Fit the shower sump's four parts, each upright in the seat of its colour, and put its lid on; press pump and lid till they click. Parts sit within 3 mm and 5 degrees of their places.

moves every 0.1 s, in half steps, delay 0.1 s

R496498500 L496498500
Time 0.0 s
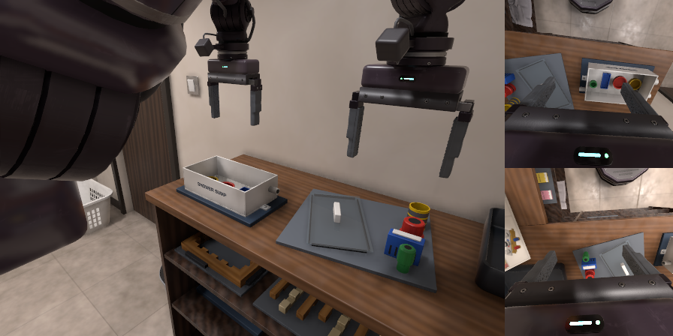C522 R549535344500600500422500562110e525452273 L488535411500600500422500562110e413456407

B501501503
B504502511
B508504522
B513506533
B516508542
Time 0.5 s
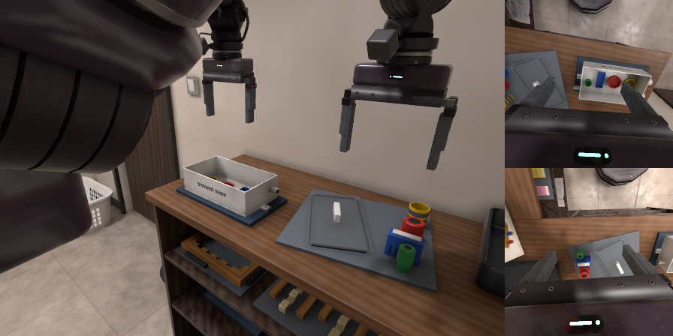C522 R548535355500600500418500557110e528452284 L482534418500600500418499557110e408456411

B519510551
L496500500 B522512559
B524513565
B526514570
B527515574
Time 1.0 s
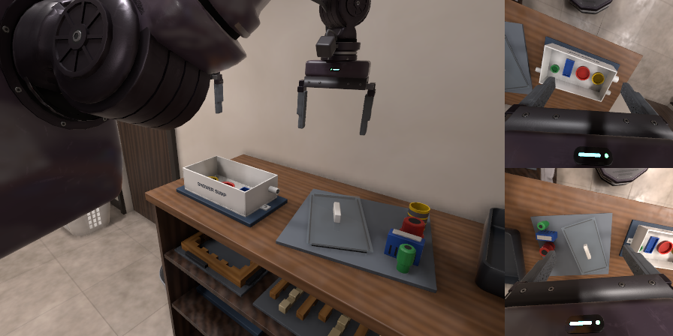C522 R534535400500600500407500536110e532452325 L456535446500600500407500536110e385456421

B528516576
R497498498 B528516576
B527515575
B526514573
B525514569
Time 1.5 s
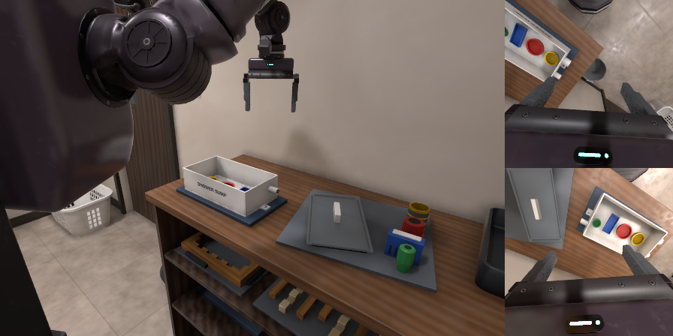C522 R503535449500600500400500508110e523452376 L415535470500600500400500508110e355456425

B523513563
B521511555
B518509548
B514507539
B510505529
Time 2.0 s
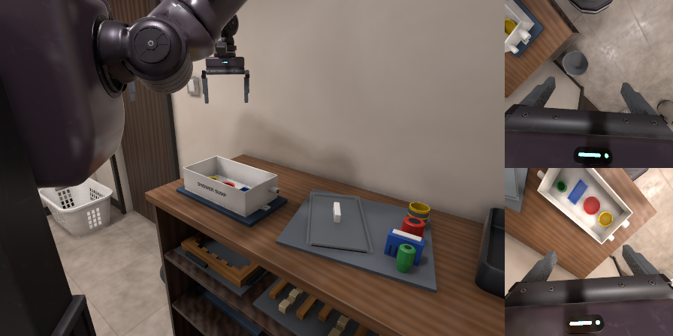C522 R474535477500600500401500487110e508452409 L383535480500600500401500487110e334456423

B507503518
hold
hold
hold
hold
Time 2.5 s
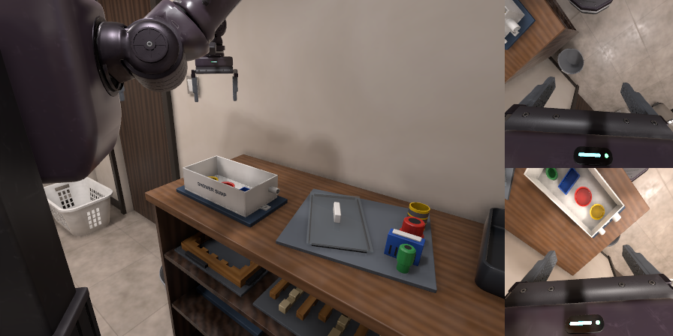C522 R470535480500600500401500484110e505452414 L379534480500600500401500484110e331456422

hold
hold
hold
hold
hold
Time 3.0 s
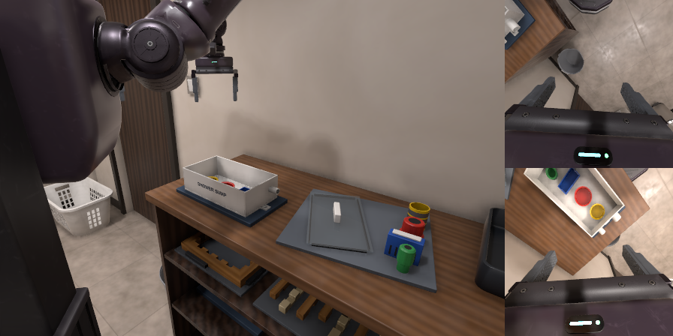C522 R469535480500600500401500484110e505452414 L378535480500600500401500484110e331456422

R518504485500500500460e504498489
R537512470500502500460e516498472
R558518454500502500460e528502454
R573522442500502500460e533504441
R578524438500504500474e529504436
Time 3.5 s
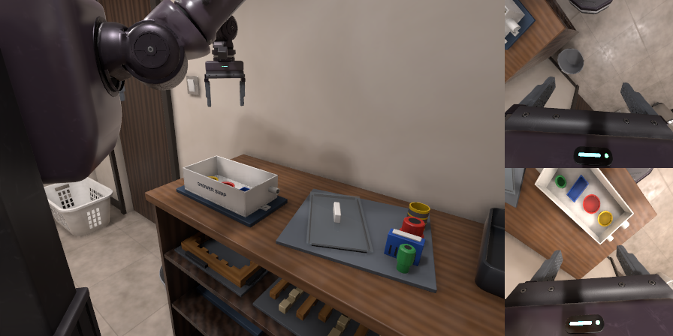C522 R482539471500600500401500485076e512453403 L379535480500600500401500484110e331456422

R578524438e526506437
R578526438501502498500e514500437
R578526438e507498438
R580526439499504497500e507504442
R581526437e510510446
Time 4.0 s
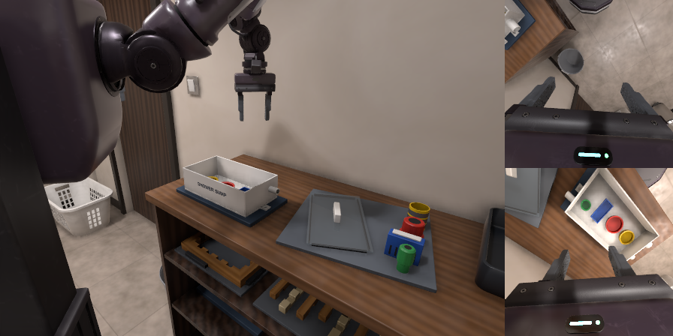C522 R502546457499600501401500487064e516454387 L379535480500600500401500484110e331456422

R581526437498504499500e508512449
R581526437
R580526439500504500500
R578526438
R578526438499502497500
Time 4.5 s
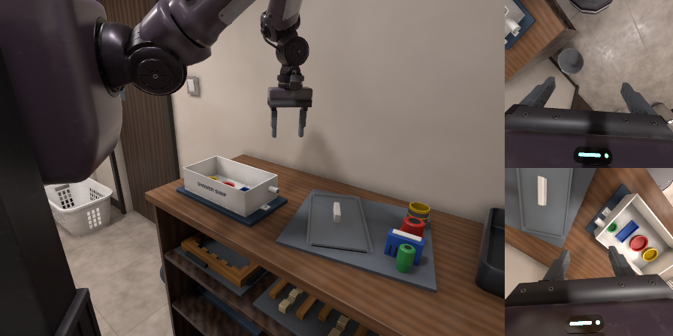C522 R525554441499600500400499491064e517455371 L379535480500600500401500484110e331456422

R580526439499504497500
R580526439
R580526439500502500500
R580524439500504500500
R578524438
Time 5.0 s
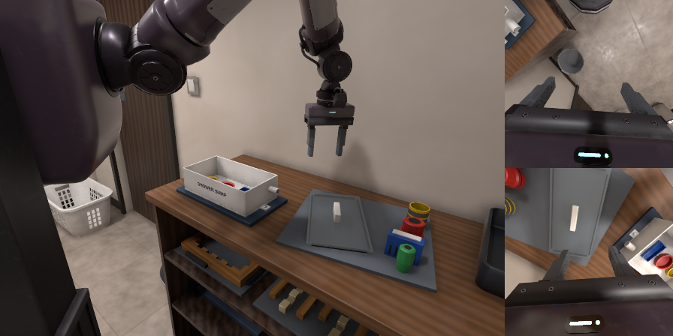C522 R550562422499600500400499494064e516456365 L379535480500600500401500484110e331456422

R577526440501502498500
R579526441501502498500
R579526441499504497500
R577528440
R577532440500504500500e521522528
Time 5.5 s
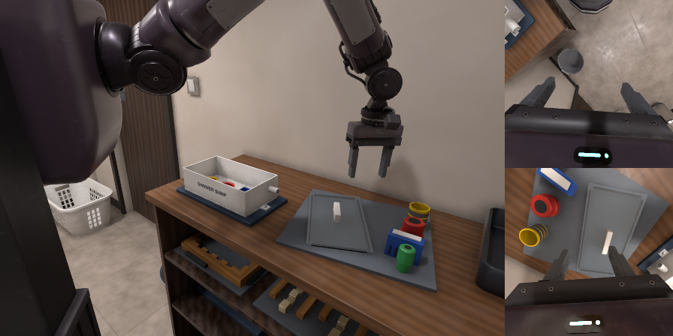C522 R573570406500600500400500496064e519460366 L379535480500600500401500484110e331456422

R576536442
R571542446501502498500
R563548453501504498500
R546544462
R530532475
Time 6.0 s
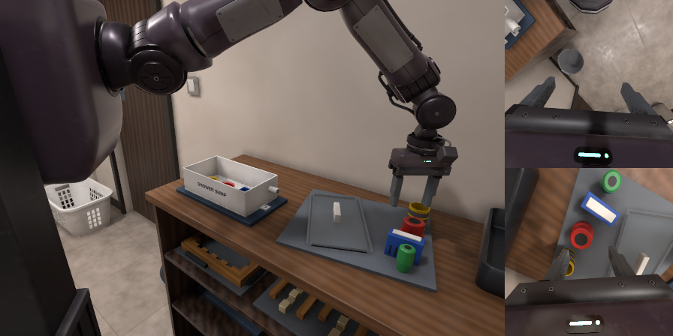C522 R592583393499600500400499499064e527472372 L379535480500600500401500484110e330456422

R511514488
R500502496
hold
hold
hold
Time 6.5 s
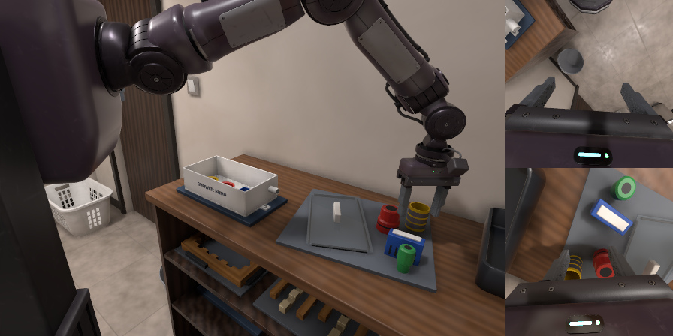C522 R593585391500600500400500499064e527474373 L378535480500600500401500484110e330456422

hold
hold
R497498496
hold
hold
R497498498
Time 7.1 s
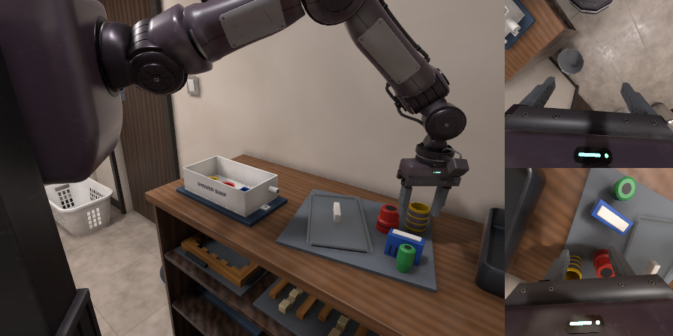C522 R594585391500600500400500499064e527474373 L379535480500600500401500484110e330456422

hold
R495498504500504500500
R490496513500510500500
R485498524500518500500
R478498536498526499500
R473498544500530500500
